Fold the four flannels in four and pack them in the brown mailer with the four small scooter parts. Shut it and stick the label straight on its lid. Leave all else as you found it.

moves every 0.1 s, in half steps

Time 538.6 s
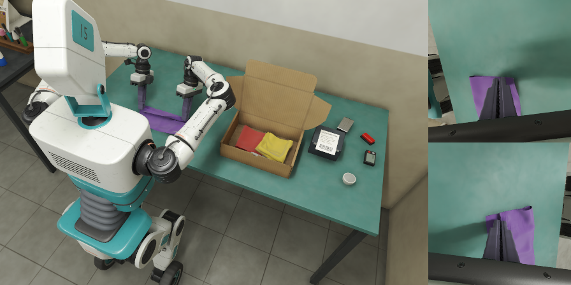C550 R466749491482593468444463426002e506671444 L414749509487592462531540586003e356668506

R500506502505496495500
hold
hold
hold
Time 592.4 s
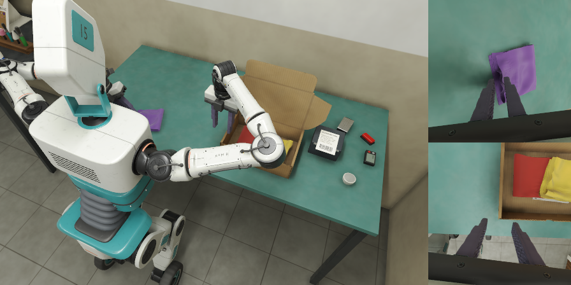C550 R508713445500600500587500451051e537659377 L408746495550586495586450492020e300679486

L478492505501498515500
L476488505500496516500
L476484507502494517500
L474480506502496517500
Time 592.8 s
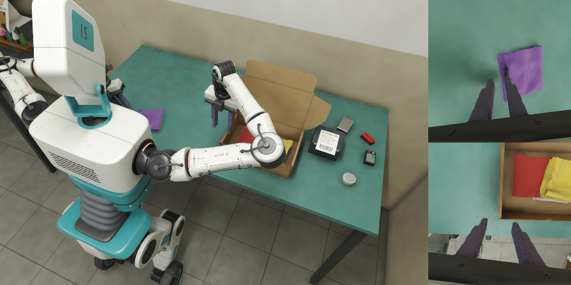C550 R508713445500600500587500451051e537659377 L403744496540592497592460494023e302677487

L474476506500496516504
L474472506500496518500
L471470508500496518500
L470466507500496516500
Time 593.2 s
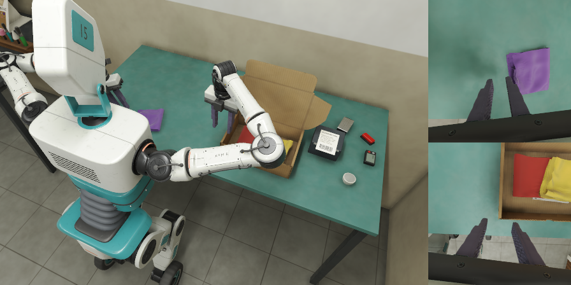C550 R508713445500600500587500451051e537659377 L397738497527596499596473497027e304673489

L469464509500494516503
L469462509500496516500
L469464509500496516500
L480476506502498511500
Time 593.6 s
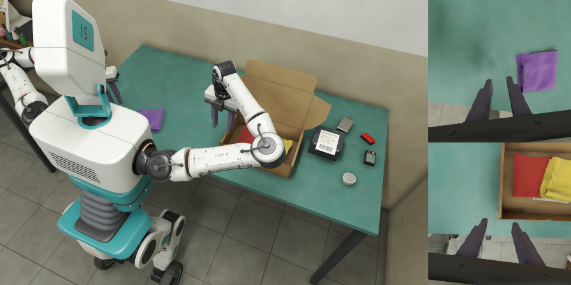C550 R508713445500600500587500451051e537659377 L390730499516599500599484501030e305669489

hold
hold
hold
hold
R490500506 L486490509500486502500e492492492
